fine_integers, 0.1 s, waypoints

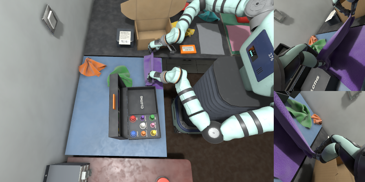R 533 -231 85, 14 -15 -98, 99 -6 15, 0, tips 12 27 104, 18 36 103, 5 33 103. L 541 -22 85, 13 -6 -99, -90 42 -15, 0, tips 15 -33 105, 18 -42 106, 2 -38 106. Base. Camera 647 379 870, -2 -39 -92, -100 1 2
53312,-23069,8484,21450,20063,-46,0,1236,2657,10366,1759,3633,10342,452,3343,10252,54076,-2231,8478,-16426,25765,-1863,0,1475,-3270,10540,1766,-4237,10558,222,-3787,10557,0,0,0

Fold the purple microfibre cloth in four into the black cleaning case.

51650,-22874,6981,21163,19461,495,0,1523,4911,9468,1504,2302,9627,390,3007,10051,52197,-1908,7021,-16089,25338,-3057,0,1491,-5520,9582,1607,-2741,9891,378,-3195,10181,14,0,0
